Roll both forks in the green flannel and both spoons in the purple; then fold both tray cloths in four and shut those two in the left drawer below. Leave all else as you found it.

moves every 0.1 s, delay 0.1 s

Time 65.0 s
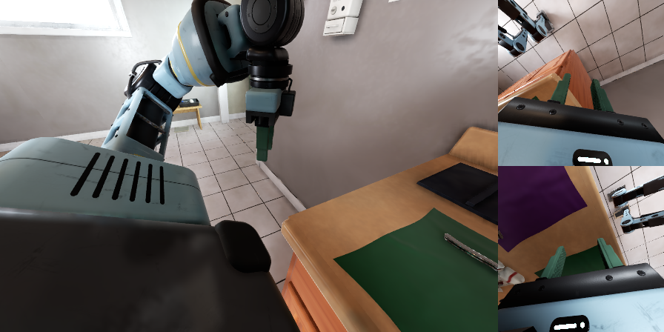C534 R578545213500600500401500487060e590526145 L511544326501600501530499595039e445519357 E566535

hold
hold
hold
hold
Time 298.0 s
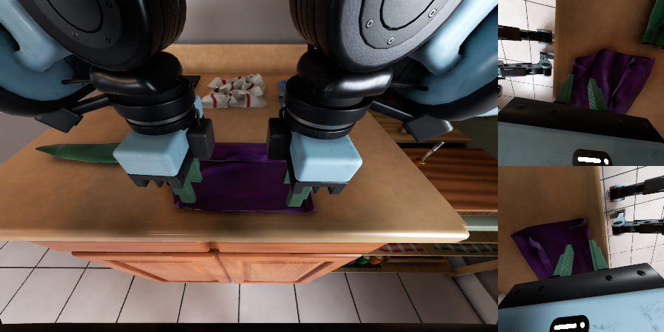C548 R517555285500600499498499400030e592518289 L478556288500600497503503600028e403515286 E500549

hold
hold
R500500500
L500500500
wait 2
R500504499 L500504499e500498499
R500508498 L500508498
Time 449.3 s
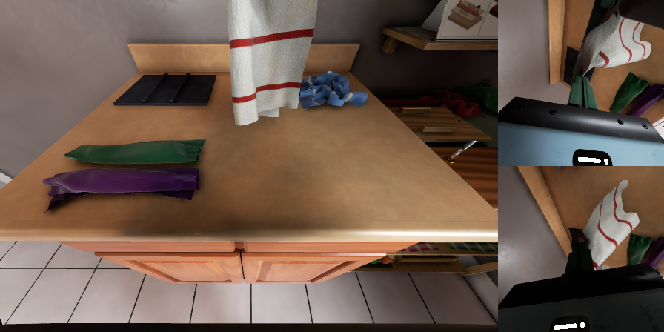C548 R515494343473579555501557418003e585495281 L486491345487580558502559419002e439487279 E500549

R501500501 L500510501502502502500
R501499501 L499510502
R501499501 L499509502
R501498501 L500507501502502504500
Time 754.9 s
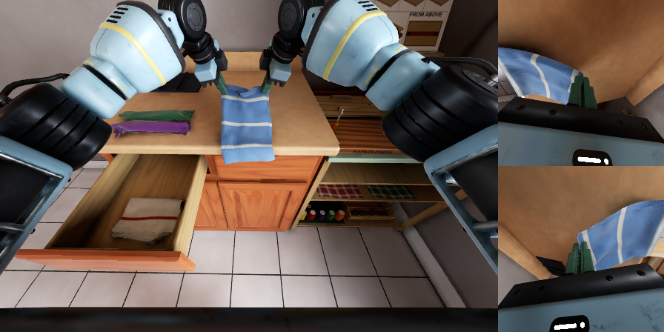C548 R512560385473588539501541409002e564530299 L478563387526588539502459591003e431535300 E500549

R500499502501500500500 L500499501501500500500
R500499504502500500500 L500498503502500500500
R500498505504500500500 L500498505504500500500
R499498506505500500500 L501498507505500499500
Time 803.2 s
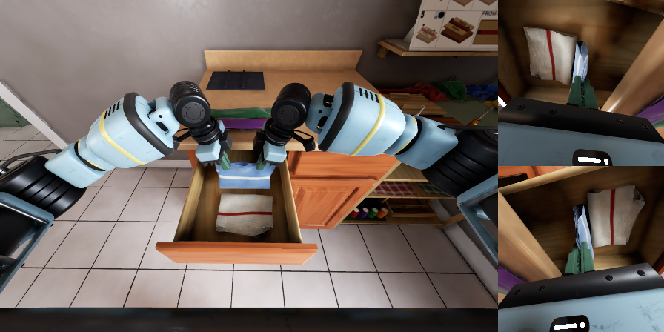C548 R508595334475596510501511401003e591548294 L483595334524597509503489599004e407562291 E500549

R501505498 L500505498
R501505498 L500505498
R500505497 L500505498501500500500
R500505497500500499500 L500505497
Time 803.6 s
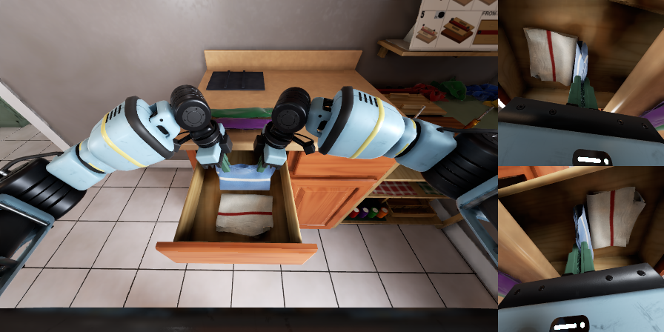C548 R508597333475596510501511401003e592550294 L483598333524596510503489599004e406563291 E500549

R500505497 L500505497
R500505496 L500504497
R501505496501501500500 L500504497
R501504497 L500504496501500500500
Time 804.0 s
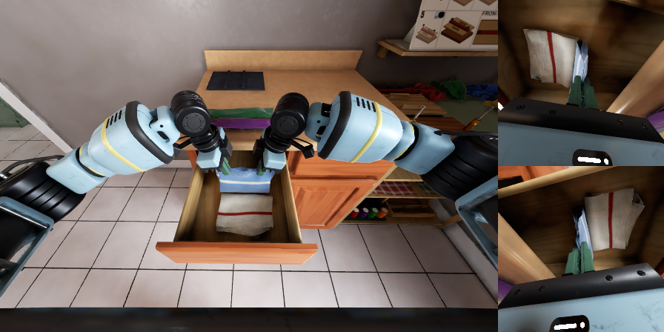C548 R508599331476596511500512401003e592551294 L483599332524596510503488599004e405564290 E500549

R500504496 L500505496
R500504496 L500504496
R500504496 L500504496
R501504496501500500500 L500504496501499499500
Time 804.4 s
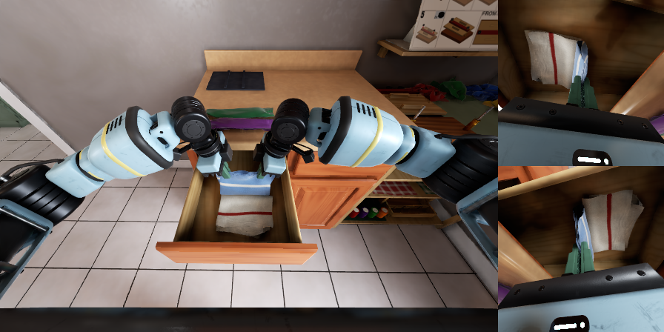C548 R508601330476596512500512401003e593552293 L483601330524596511504487599004e404565289 E500549

R501504496 L500504496
R500503495 L500503496501500500500
R500503495500500500500 L500503496
R500503495 L500503495
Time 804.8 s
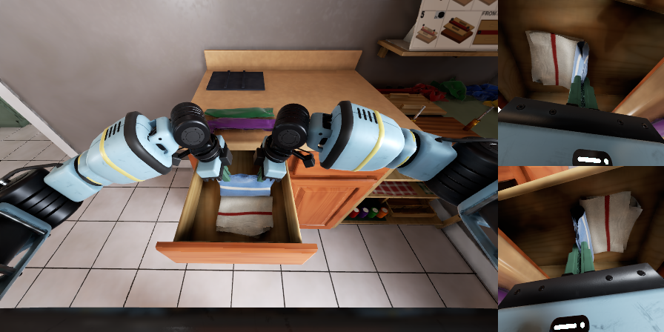C548 R509602328476596513500513401003e594552293 L483603328525596513503486599004e403567288 E500549

R500504496501500500500 L500503495
R500503496 L500503496501500500500
R501503495 L500503496
R501503495 L500503495501500500500e497499499
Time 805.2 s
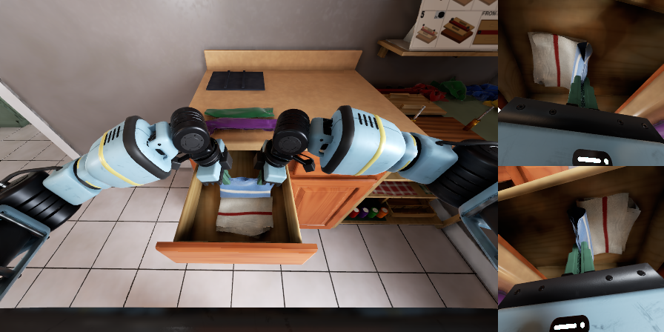C548 R509604326476596514500514401003e595553292 L483604326525596514503485599004e402568287 E500549

R500503495501500500500e501497500 L500503495
R500503495e501497500 L500503495
R500503496501500500500 L500503495501500500500
R501504496 L500504496
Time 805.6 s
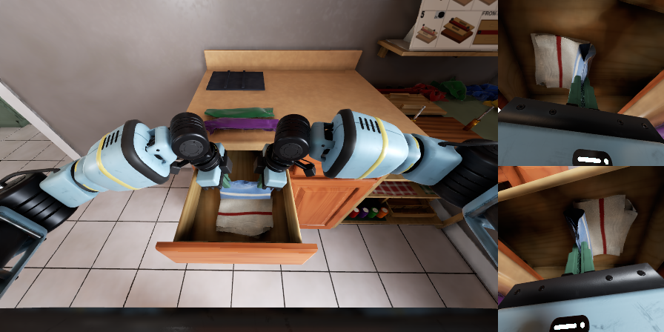C548 R509605324476596515500516401003e596553292 L483605324525596515503484599004e401568287 E500549

R501503496501500500500 L500504496
R500503495 L500503495501500500500
R500503495 L500503495
R500503496501500499500 L500503496
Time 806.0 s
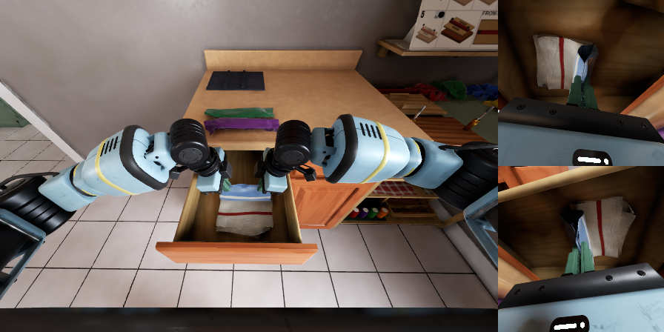C548 R509606322476596516500517401003e596554292 L483607322525595516503482598004e400569286 E500549

R500504496 L500503496501500500500
R500504495 L500504496
R500504496 L500504496
R500504496501500500500 L500504496
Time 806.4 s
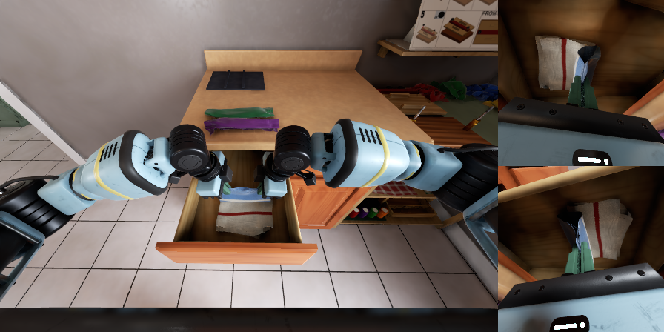C548 R509608320477596517500518402003e597555291 L483608320525595517503481598004e400570285 E500549

R500504495 L500504496501500500500
R501504495 L500504496
R501504496501500500500 L500503496
R500504496 L500503496501500500500
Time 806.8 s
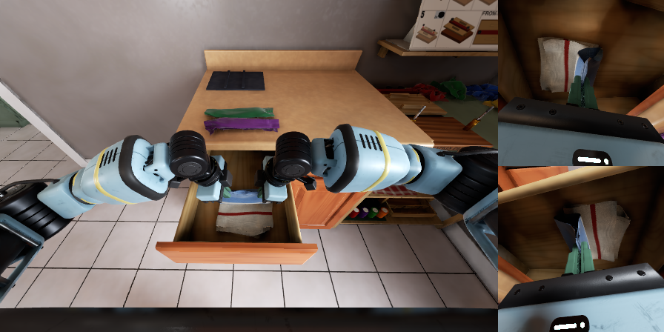C548 R509610318476595519500519402003e597556291 L483610319525595518503481598004e399571284 E500549

R500503496 L500504496
R500503496 L500504496
R501504496501500500500 L500504496
R501504496 L500504496501500500500
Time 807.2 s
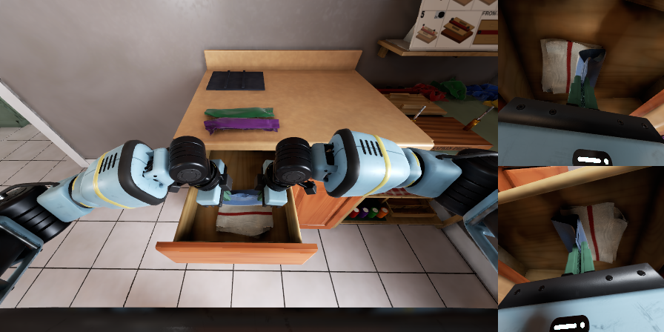C548 R509611316476595520500520402003e598557290 L483612317525595519503480598004e399572283 E500549

R500504496 L500504496
R500504496 L500504496
R500504496 L500504496
R501504496 L500504496
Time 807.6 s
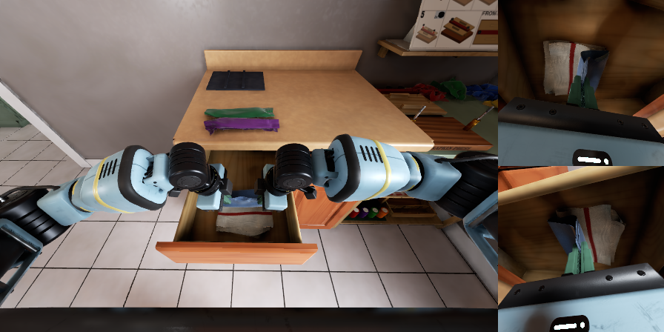C548 R509613315476595520500521402003e598558290 L483613315525595520503479598004e398573283 E500549

R500504496501500500500 L500504496
R500504496 L500504496501500500500
R500505496 L500504497
R500505497 L500505497
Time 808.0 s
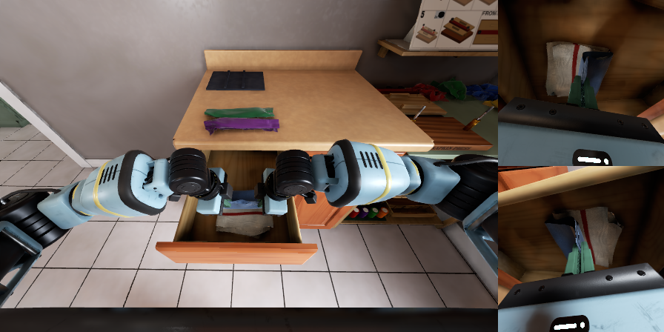C548 R509615313476595521500522402003e599559289 L483615314525595521503478597004e398574282 E500549

R500504497 L500505496
R500504496 L500504496
R501504496 L500504497
R501504496 L500504497
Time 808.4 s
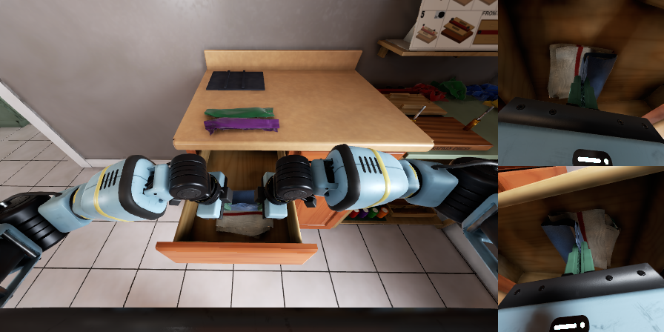C548 R509617311476595521500522402003e599560289 L483617312525595521503478597004e397575281 E500549

R500505496 L500504496
R500505497 L500505496
R500504497 L500505496
R500504496 L500504497
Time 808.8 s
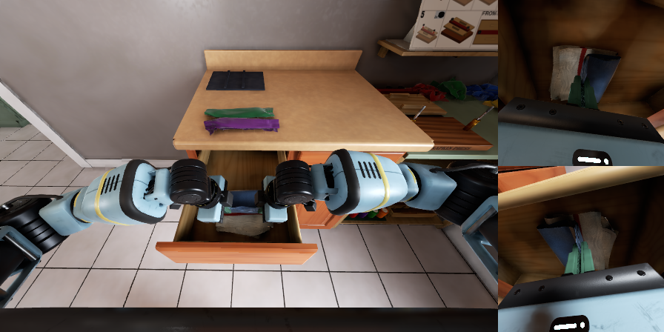C548 R509619310476595521500522402003e599562289 L483619310525595521503478597004e397577280 E500549

R500505496 L500504497
R500505496 L500504496
R500504497 L500504497
hold
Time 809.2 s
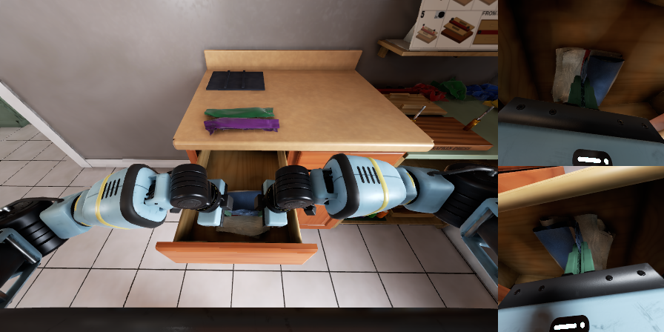C548 R509621308476595521500522402003e599563288 L483621309525595521503478597004e397578279 E500549

hold
R501500500
hold
R500500500
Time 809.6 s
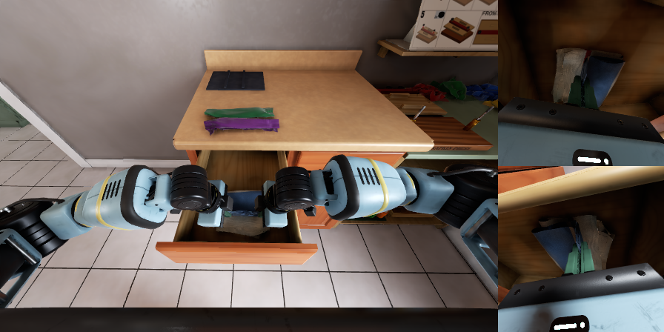C548 R509621308476595521500522402003e599563288 L483621309525595521503478597004e397578279 E500549

hold
R500500500500500500510 L500500500500500500505
R500500500501500500505
R500499500501500500516 L500500499500500500516
L499499499
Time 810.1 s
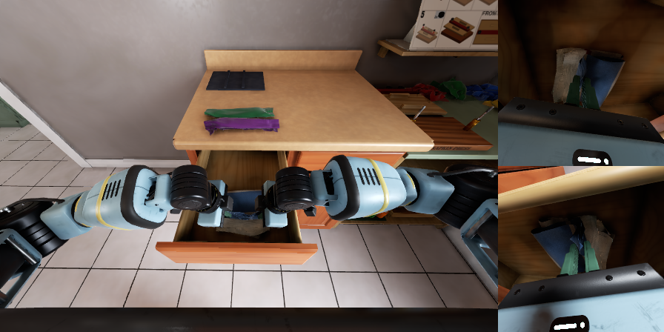C548 R509621308476595522500522403006e599563288 L483621309525595521503478597014e397578279 E500549

R500499500500500500523 L499499500501499499509
R500499500 L500499500
L500499500500500500500
R500499500 L500499500
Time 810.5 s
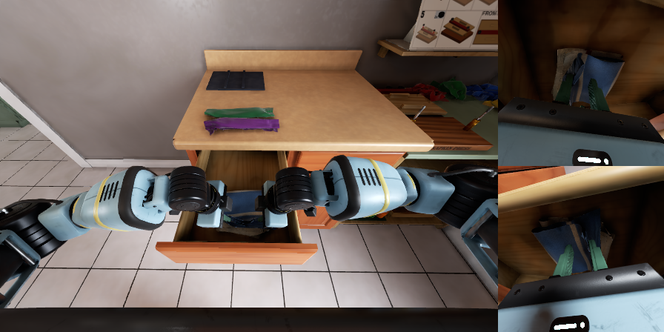C548 R509620308476595522500523403030e599563288 L483621309525594522502477597030e396578279 E500549

hold
hold
R500498500500499501505 L500499500500500500505
R500496500500499501518 L500496500500500500518
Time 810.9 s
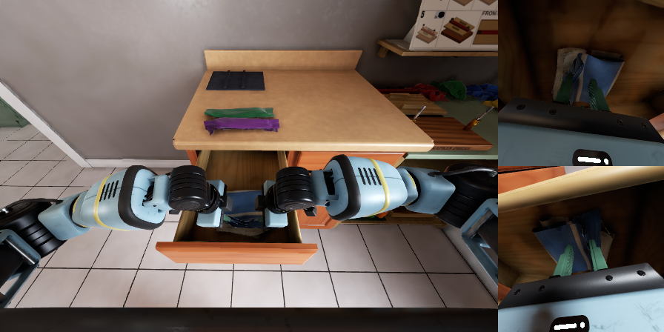C548 R509620308476594522500523403031e600563288 L483620309525594521503477597035e396578279 E500549

R500494499 L501494499
R499493499500500500504 L501492499
R499491499 L500491499
R500490499 L500491499500501501500
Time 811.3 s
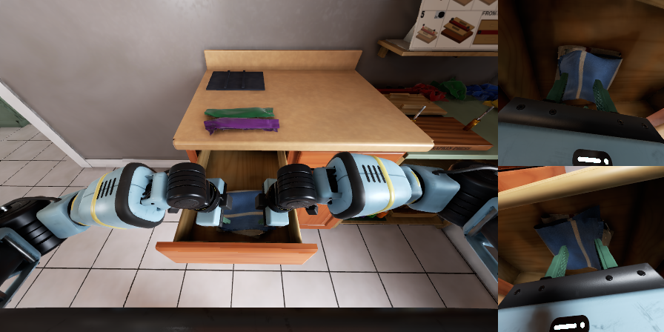C548 R509617308475594522501523403050e600561288 L483617308525594521503477597048e396576280 E500549

R500490499 L500491499
R500491498e500492502 L500490498500500500503
R500491498 L500491498
R500491498 L499491498
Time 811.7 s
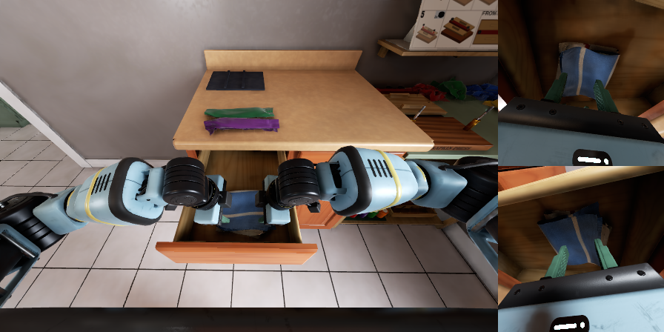C548 R509613307475594522501523403050e600558289 L483613308525594521503477597051e397575281 E500549

R500491499 L500491498
R500491499 L500492499
R500493499 L500494499
R500496499 L500495499
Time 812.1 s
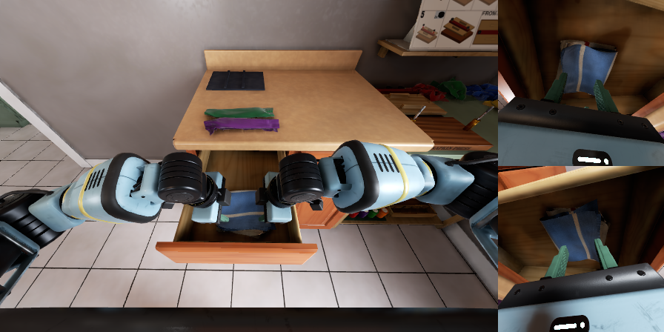C548 R509609307475594522501523403050e600557289 L483610307525594521503477597051e397573282 E500549

R500498499
hold
hold
hold
R502494500 L500494499
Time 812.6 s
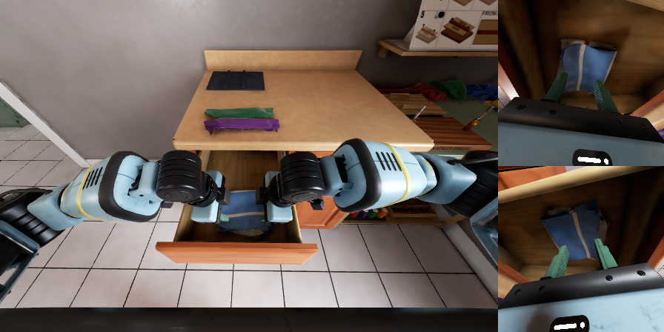C548 R509608306475594522501523403050e600556289 L484609307525594521503477597051e397573282 E500549

R503486500500500500503 L501487497499500501496
R505479500 L503480495499499501500
R507475500500501500500 L503477494499498501497e507486510
R510473501 L504476492499498501500
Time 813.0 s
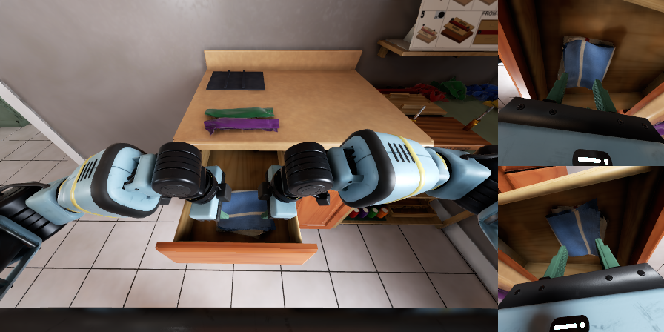C548 R511600306475594522500523403053e602552289 L485601305524595520502479598046e399569285 E500549

R513472501500501500507 L504477489499499502490
R518475501 L505483485499499503500
R522478500500500499505 L506488482499499504491
R527481500e523486486 L506494478498499504500e514487510
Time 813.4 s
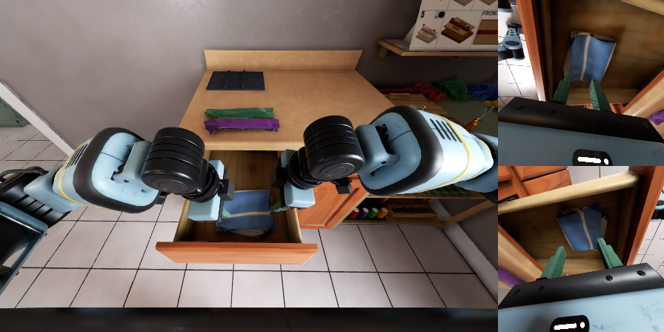C548 R519589307476594522499523403065e609546286 L487593299520596519501480598027e404565289 E500549

R529482501500500500504e526487482 L506497476498499505491e513481511
R530484501 L506499475498499505500e514480511
R531485501500500500504 L506500474498499504493e514480510
R531485501 L505502474498500503500e513481508
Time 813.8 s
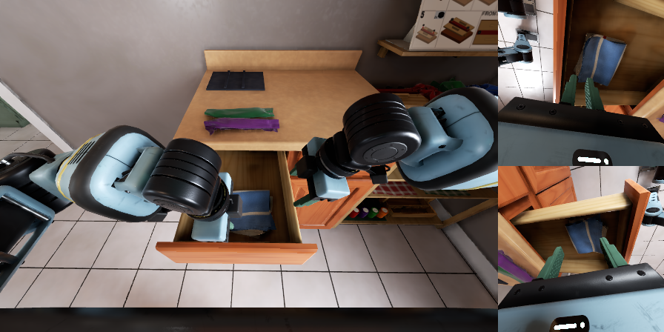C548 R532582307476594522499523403073e620542277 L490592288514598516501483599011e410556294 E500549

R531486501500500500504 L505503475499500502497e513484507
R531487501 L504506476e513492505
R532488501501500500503 L504507476500500501495e513500505
R530488502 L503509478500500501500e514498504
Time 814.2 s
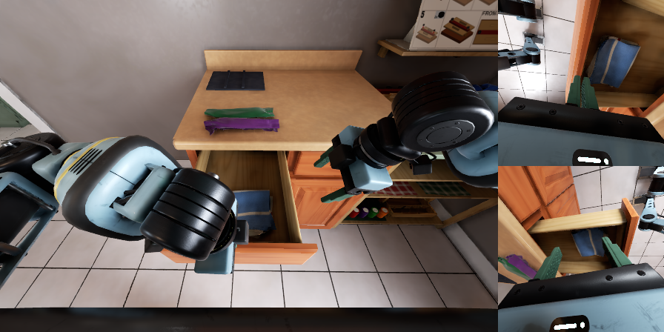C548 R546576307476594523500524403080e630539267 L492594277511598516501484599000e416552296 E500549

R528490501 L503513481e513494503
R524491501 L502519486501500501500e509499503
R521493501501500500500 L501523491502500500500
R518494501 L501525496502500500500
